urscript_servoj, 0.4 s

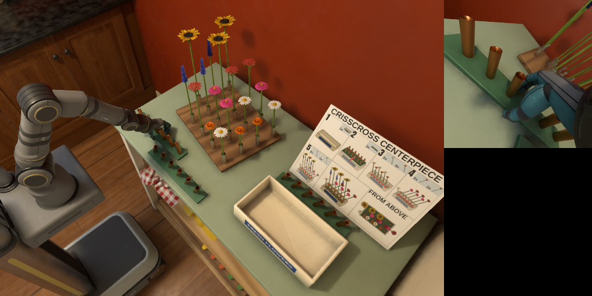R joints 21 21 17 125 17 -2 -26, 493 -12 12, 1 0 -100, 100 3 1, 49, tips 13 9 104, 18 70 105, 4 71 105. Torso joints 540. Base. Camera 158 -781 1017, 39 43 -81, 74 -67 -1
servoj([0.3618, 0.3677, 0.2917, 2.1793, 0.2963, -0.0382, -0.4504])
rq_move(101)
set_thumb([0.013, 0.009, 0.104])
set_index([0.018, 0.070, 0.105])
set_middle([0.004, 0.071, 0.105])
set_torso([0.540])
set_base([0.000, 0.000, 0.0000])

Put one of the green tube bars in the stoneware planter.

servoj([0.3433, 0.3287, 0.2716, 2.1783, 0.3038, 0.0015, -0.4451])
rq_move(156)
set_thumb([0.015, 0.041, 0.097])
set_index([0.017, 0.049, 0.102])
set_middle([0.004, 0.058, 0.103])
